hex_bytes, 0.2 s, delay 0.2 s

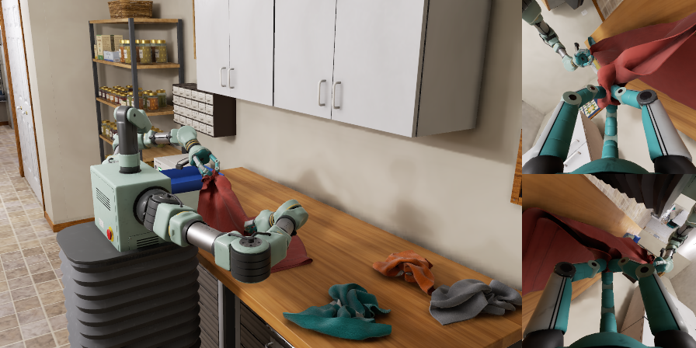R -21 619 1479, -47 50 73, -27 -87 42, 3, tips 0 -12 143, 7 3 143, -8 2 144. L -187 521 1799, 48 46 -74, -25 89 39, 5, tips 0 8 145, 7 -8 145, -13 -2 144. Base. Camera 765, 0 28 96, 100 -1 0

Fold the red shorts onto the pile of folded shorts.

7E87E680E800800800DB98008008008008008008008008007D382A816800800800D3D800800800800800800800800800800800800
